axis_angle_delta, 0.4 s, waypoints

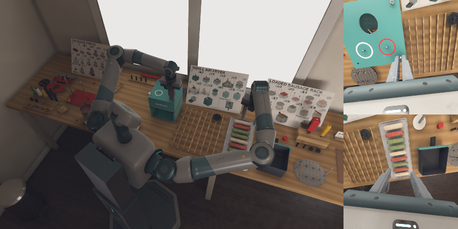R 624 -401 318, 0 0 -100, 0 -100 0, 62. L 552 104 244, 0 0 -100, 31 -95 0, 8. Base. Camera -294 -598 1446, 48 40 -78, 61 -79 -4

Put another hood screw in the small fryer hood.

right position: 0.0 0.0 0.0; rotation: -1.00 -0.06 0.04 0.1
left position: 0.0 0.0 -1.0; rotation: -0.47 0.87 0.14 0.1; gripper: 0.0
